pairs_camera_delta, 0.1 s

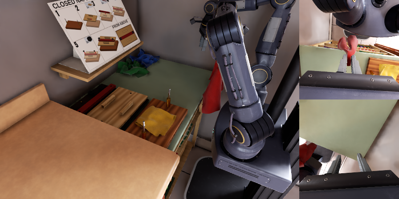R 312 -312 1177, -6 78 63, -4 -63 78, 45. L 338 -192 957, 8 82 57, -43 55 -72, 11. Base. Camera 680, 1 -79 -61

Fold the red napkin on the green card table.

R: position x=+0 y=+0 z=+0 | L: position x=+0 y=+0 z=+0 grip=-5
